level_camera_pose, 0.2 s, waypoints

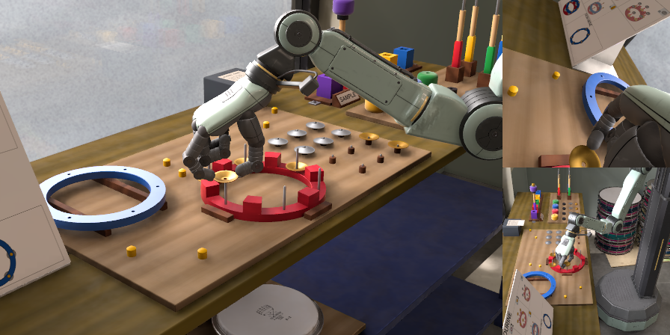R -39 469 1036, 0 100 0, -97 0 -26, 19, tips 22 29 129, 23 82 131, 8 53 79, -13 50 70. Camera 1320, 0 40 92, 100 -1 0
R490617509500600500403500474019t500500500i500500500m500500500r500500500

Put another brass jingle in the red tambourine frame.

R490620509500600500403500474004t500502499i500496498r500500501
